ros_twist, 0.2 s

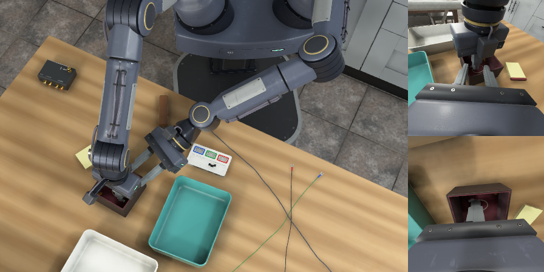R 580 -406 20, 1 -1 -100, -58 -82 0, 0. L 554 -357 69, 45 -79 -41, -87 -50 0, 36. Base. Camera 1132 -274 1402, -45 6 -89, 9 100 2

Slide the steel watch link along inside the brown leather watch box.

right_twist: {linear: {x: -0.032, y: -0.003, z: 0.000}, angular: {x: 0.00, y: 0.00, z: 0.00}}
right_gripper: {position: 0.000}
left_twist: {linear: {x: 0.000, y: 0.000, z: 0.000}, angular: {x: 0.00, y: 0.00, z: 0.00}}
left_gripper: {position: 0.036}
cmd_vel: {linear: {x: 0.000, y: 0.000}, angular: {z: 0.00}}
